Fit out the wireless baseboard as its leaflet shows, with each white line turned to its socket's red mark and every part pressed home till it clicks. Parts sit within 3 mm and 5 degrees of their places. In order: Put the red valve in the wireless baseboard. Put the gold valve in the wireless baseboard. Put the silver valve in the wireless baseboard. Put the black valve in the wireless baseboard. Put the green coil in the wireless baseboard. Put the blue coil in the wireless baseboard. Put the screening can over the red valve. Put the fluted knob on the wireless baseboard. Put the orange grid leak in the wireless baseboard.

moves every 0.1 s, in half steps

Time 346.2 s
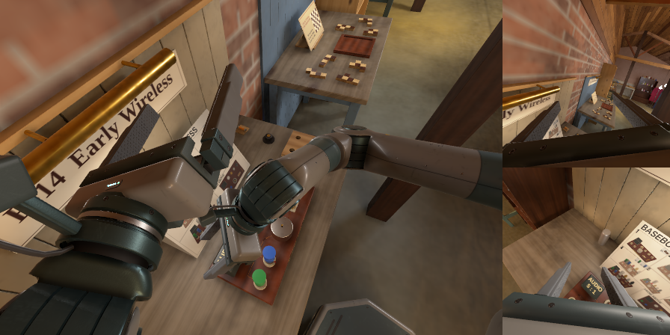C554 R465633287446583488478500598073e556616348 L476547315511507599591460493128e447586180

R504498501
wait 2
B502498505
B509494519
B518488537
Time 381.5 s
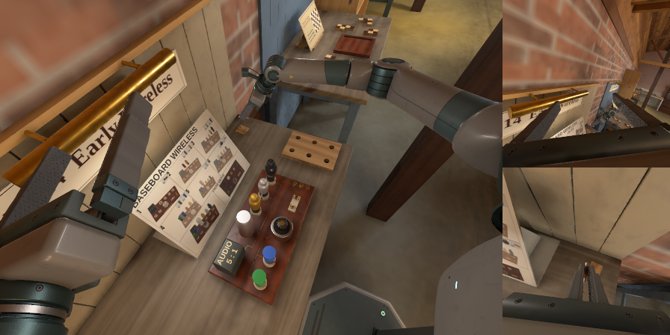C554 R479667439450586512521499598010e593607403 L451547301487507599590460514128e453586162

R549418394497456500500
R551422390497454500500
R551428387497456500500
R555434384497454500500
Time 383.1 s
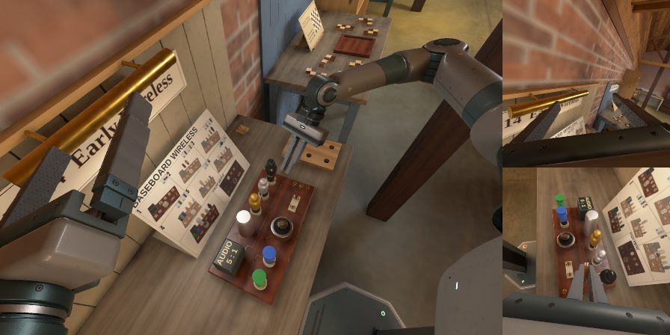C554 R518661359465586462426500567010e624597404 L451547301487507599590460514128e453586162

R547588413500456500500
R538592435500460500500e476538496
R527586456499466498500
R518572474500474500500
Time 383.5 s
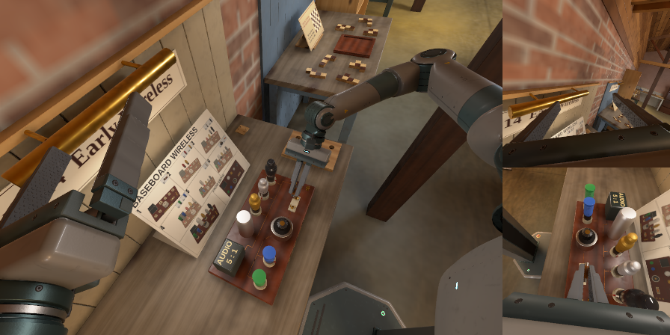C554 R524677348475585454412500548010e621603404 L451547301487507599590460515128e453586162

R510550487500482500500
R505526494
hold
hold
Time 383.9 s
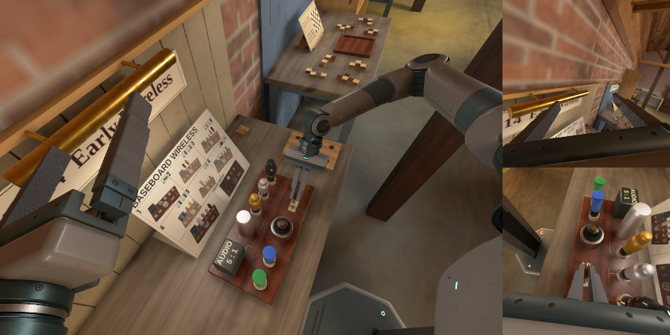C554 R525682348478585453410500543010e619606403 L451547301487507599590460515128e453586162

hold
R500498497
hold
hold
R500500497
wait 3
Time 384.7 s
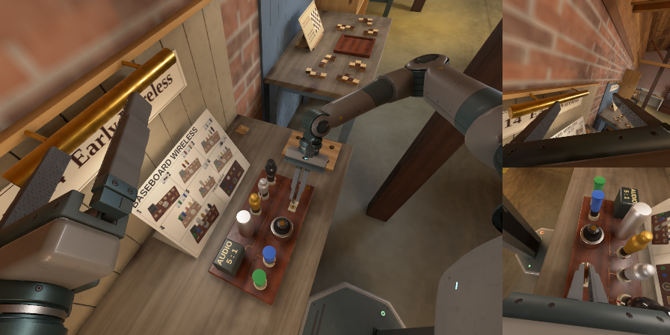C554 R524682347478585453410500543010e619607403 L451547301487507599590460515128e453586162

R503510500511500494500
R504520502521500491500
R501524502523500490500
R500522500518500494500
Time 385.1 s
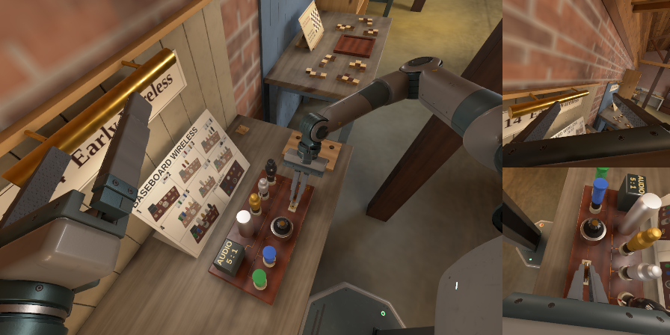C554 R524685348482591462410500543010e616608403 L451547301487507599590460515128e453586162

R500518500509500495500
R503514498
R501508494
R498504491
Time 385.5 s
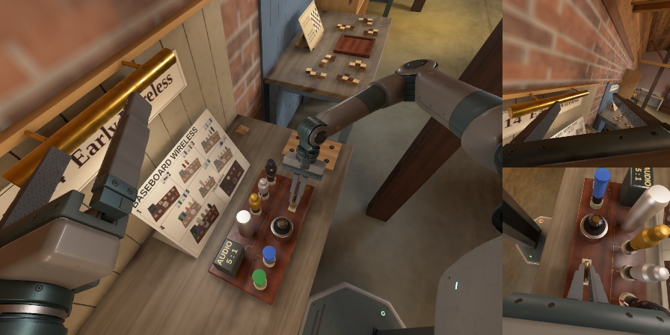C554 R524688348483592464410500543010e614610403 L451547301487507599590460515128e453586162

R498500491494500502500
R499500493488500507500
R500502497480500510500
R500502497480500510500
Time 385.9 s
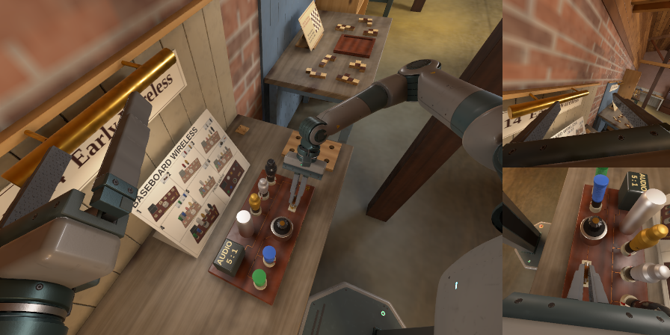C554 R524689347480588457410500543010e616610402 L451547301487507599590460514128e453586162

hold
R500500497
R500498497498502501500
hold
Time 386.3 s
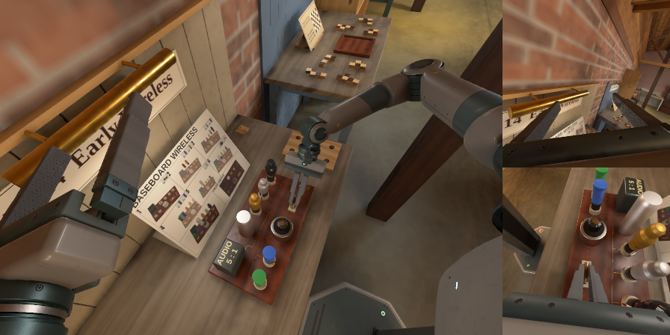C554 R524689347478586454410500543010e618610402 L451547301487507599590460515128e453586162

hold
R502504499
R502510499
R502516499
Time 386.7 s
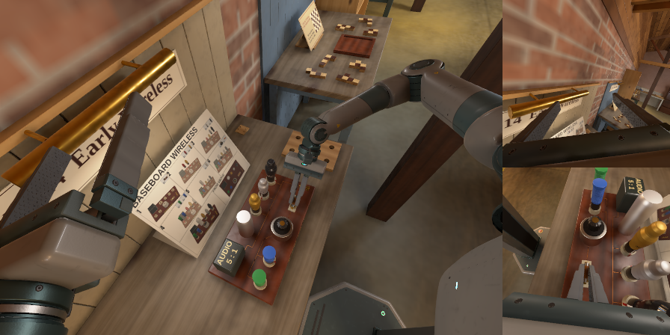C554 R524690347478585453410500543011e618610402 L451547301487507599590460515128e453586162

R502516499
hold
hold
R503510500
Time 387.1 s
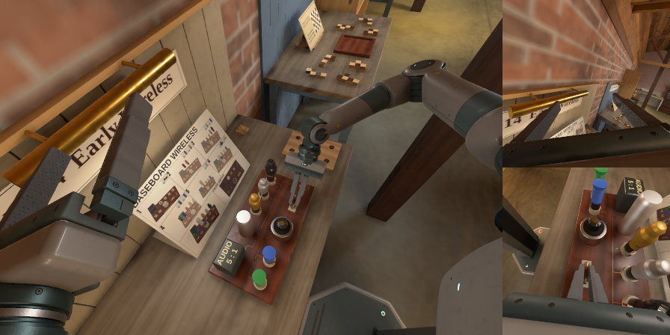C554 R524690347477585453410500543010e618610402 L451546300487507599590460514128e453586162

R503502500
R503496500
R503492500
R502490499
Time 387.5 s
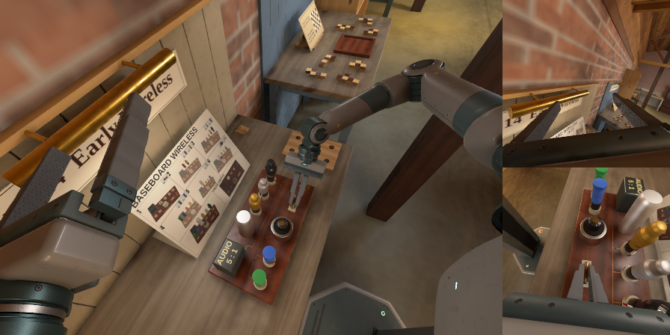C554 R524690347478585453410500543010e619610402 L450547301487507599590460515128e453586162

hold
hold
hold
R502490499500498500512
hold
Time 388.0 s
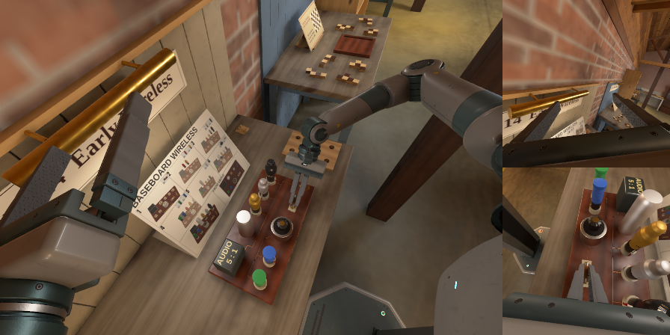C554 R524689347478586453410500543016e618610402 L451547301487507599590460515128e453586162

R502492499
hold
hold
hold
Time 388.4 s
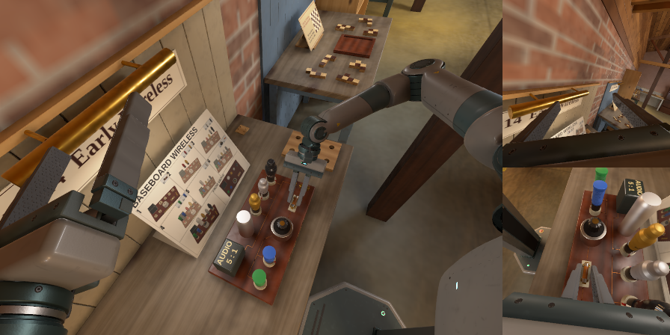C554 R524689347478586453410500543022e618610402 L451547301487507599590460515128e453586162

hold
hold
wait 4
R503498500
hold
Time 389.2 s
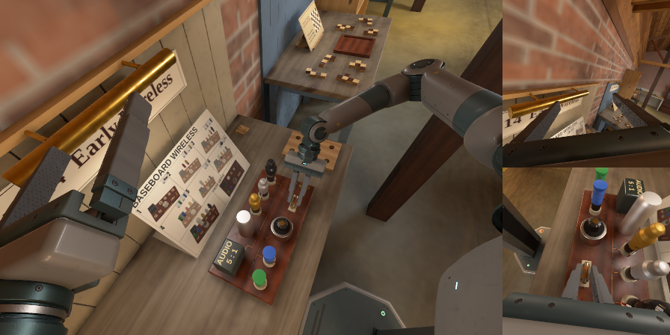C554 R524689347478586453410500543022e618610402 L451547301487507599590460515128e453586162

hold
hold
R502476496
R505450494
R514420489
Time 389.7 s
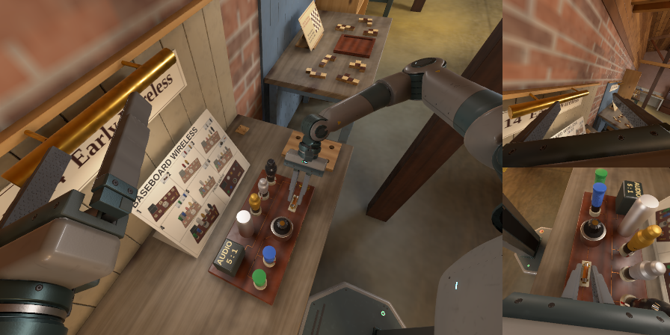C554 R525686347478586453410500543022e619608403 L451547301487507599590460515128e453586162

R528402481
R540394474
R547390469
R553396467
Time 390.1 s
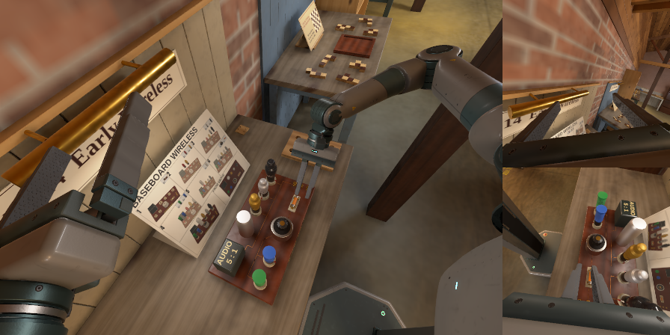C554 R530668344478586454410500543022e625600404 L451547301487507599590460514128e453586162

R550402466500500500500
R545418470
R536436475
R523462484
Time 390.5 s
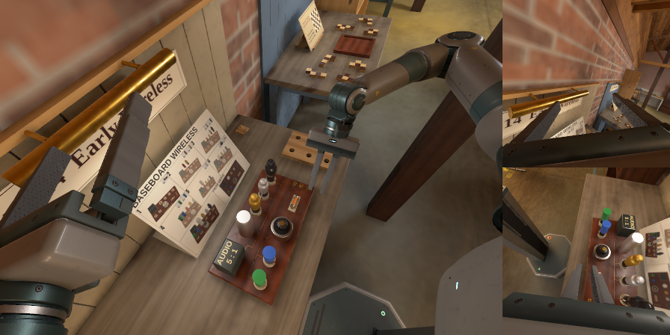C554 R538653339477586454410499543022e631592404 L451547301487507599590460514128e453586162

R511482491
hold
hold
hold
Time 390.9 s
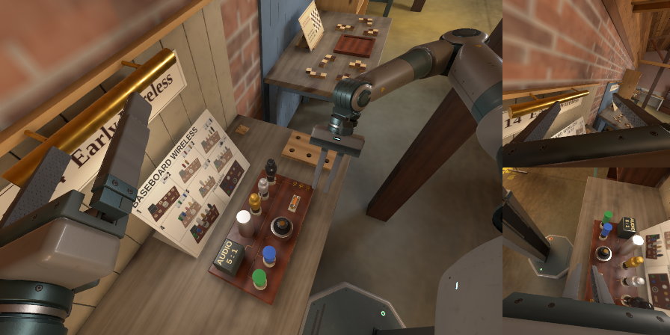C554 R539651338478586454410500543022e632591404 L451547301487507599590460515128e453586162

hold
hold
hold
hold
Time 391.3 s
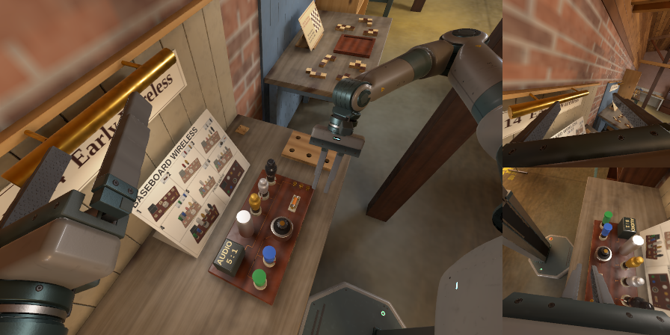C554 R539651338478586453410500543022e632591404 L451547301487507599590460514128e453586162

hold
hold
hold
hold
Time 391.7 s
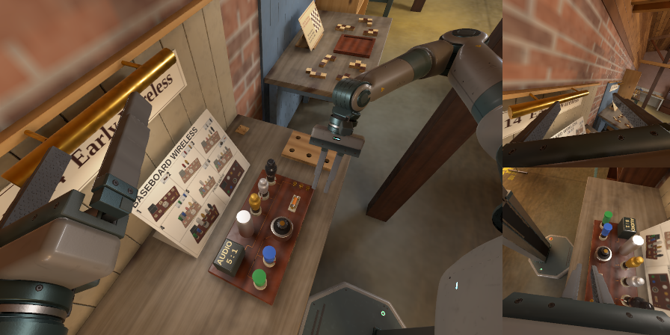C554 R539651338478586453410500543022e632591404 L451547301487507599590460515128e453586162

done
